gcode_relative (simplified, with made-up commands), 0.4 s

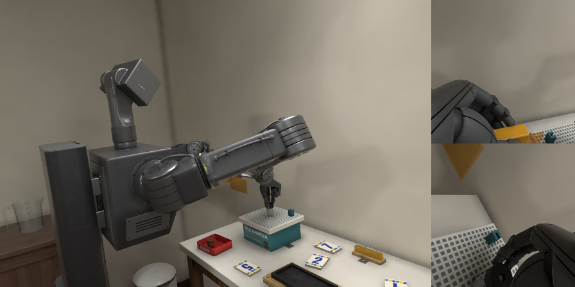R 533 -14 935, -1 -1 -100, 89 46 -2, 23, tips 8 22 104, 21 56 105, 6 59 105, -8 35 48, -18 35 43. L 539 181 1023, 0 -74 -67, -100 0 0, 11, tips 13 -27 104, 20 -51 105, 5 -51 105, -9 -36 47, -18 -35 43. Base. Camera -195 -845 1321, 53 84 -13, 83 -54 -10

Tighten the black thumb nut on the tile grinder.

T1 G91 G1 X0.2 Y-0.1 Z-0.4 A0.0 B0.0 C-38.5 S8.0
T1 M100 (thumb) 3.0 -0.1 -0.2
T1 M100 (middle) -0.3 -1.0 -0.5
T2 G91 G1 X0.0 Y0.0 Z0.0 A0.0 B0.0 C0.0 S0.0
